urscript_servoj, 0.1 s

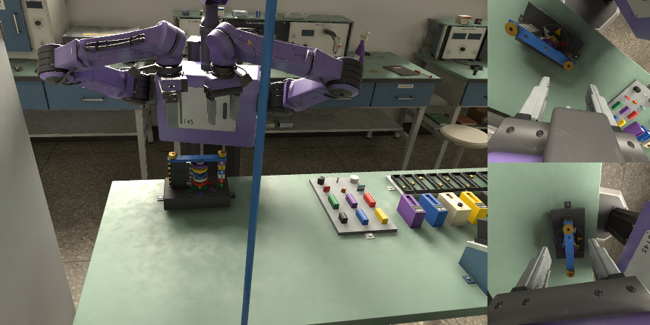R joints 120 35 101 115 78 130 110, 330 -69 274, 0 0 -100, -94 -34 0, 60. L joints 125 37 99 119 -6 -126 -12, 300 71 274, 0 1 -100, -57 82 1, 60. Torso joints 621. Base. Camera 1267 162 698, -86 -2 -51, -6 100 5
servoj([2.1008, 0.6116, 1.7553, 2.0045, 1.3697, 2.2666, 1.9169]) # right
rq_move(93) # right
servoj([2.1794, 0.6371, 1.7307, 2.0834, -0.1029, -2.1925, -0.2048]) # left
rq_move(93) # left
set_torso([0.621])
set_base([0.000, 0.000, 0.0000])

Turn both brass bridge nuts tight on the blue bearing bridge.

servoj([2.1085, 0.6109, 1.7544, 1.9967, 1.3705, 2.2740, 1.9075]) # right
servoj([2.1882, 0.6332, 1.7287, 2.0743, -0.0923, -2.1985, -0.2046]) # left
